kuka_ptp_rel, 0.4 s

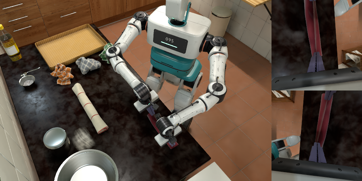R joints 81 2 -83 66 -83 92 2, 437 64 814, -27 14 -95, 84 -44 -31, 2. L joints 85 22 -93 52 90 -102 -87, 540 243 790, -27 15 -95, -85 43 31, 2. Torso joints 274. Base. Camera 1124 366 1897, -55 -33 -77, -51 86 0

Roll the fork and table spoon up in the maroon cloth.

R: PTP_REL {A1 -0.01, A2 -0.08, A3 -0.04, A4 -1.41, A5 -0.05, A6 0.10, A7 -1.33}
L: PTP_REL {A1 -0.16, A2 -1.40, A3 0.04, A4 -2.57, A5 -0.11, A6 -0.05, A7 -1.45}
L: GRIP(0.0)
